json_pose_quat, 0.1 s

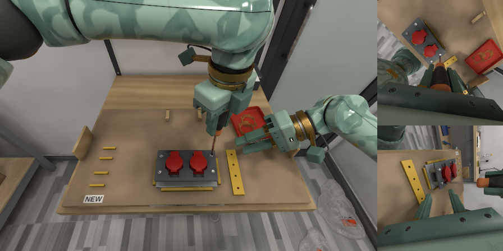R 401 -145 119, -1 82 -57, -2 57 82, 42. L 397 -65 208, 1 0 -100, 64 -77 0, 31. Base. Head 0 50. Camera 151 0 499, 64 0 -77, 0 -100 0
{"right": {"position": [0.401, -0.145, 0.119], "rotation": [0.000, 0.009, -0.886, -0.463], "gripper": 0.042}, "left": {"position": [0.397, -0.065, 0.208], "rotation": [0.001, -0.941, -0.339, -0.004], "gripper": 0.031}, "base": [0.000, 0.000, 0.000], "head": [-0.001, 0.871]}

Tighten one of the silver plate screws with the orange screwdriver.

{"left": {"position": [0.397, -0.065, 0.209], "rotation": [0.000, -0.818, -0.575, -0.003], "gripper": 0.000}}
